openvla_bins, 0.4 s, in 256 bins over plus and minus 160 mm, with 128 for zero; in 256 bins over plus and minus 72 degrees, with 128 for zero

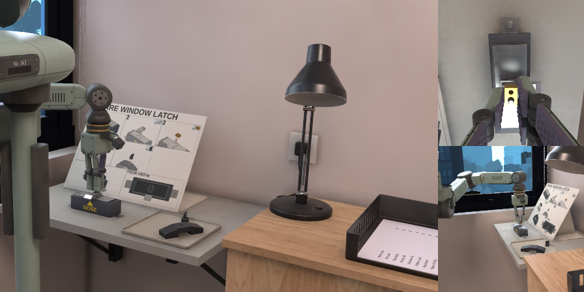R -341 105 1629, -6 98 21, -48 16 -86, 13. Camera 1347, 6 -98 -21

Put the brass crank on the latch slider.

128 134 129 128 128 128 1
